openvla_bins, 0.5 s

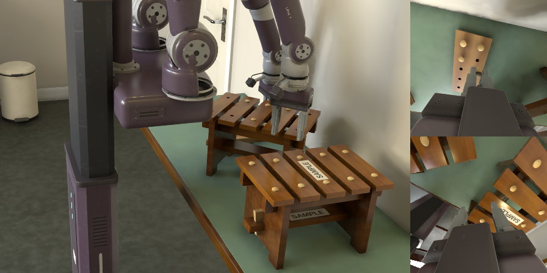R 211 -12 1455, -5 90 43, 91 22 -36, 56. L 219 -75 1974, -5 90 43, 34 42 -84, 14. Base. Camera 842, 5 -91 -42

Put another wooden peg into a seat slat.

128 128 128 128 128 128 153 112 65 55 128 128 128 0 128 128 128
